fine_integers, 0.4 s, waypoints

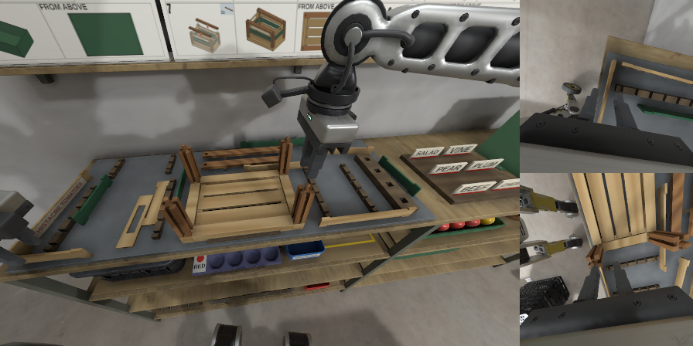R 383 -70 194, -1 3 -100, 98 20 0, 26. L 221 487 75, -4 19 -98, 98 19 0, 29. Base. Camera 121 7 426, 71 6 -70, 8 -100 0
38272,-7007,19353,-19733,-24135,-280,2572,22074,48651,7521,-18989,-23070,-1860,2917,0,0,0

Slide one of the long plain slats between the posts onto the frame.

52601,-7588,11788,-19053,-23421,-1436,2872,22084,48638,7535,-18990,-23066,-1858,2917,0,-2,-3
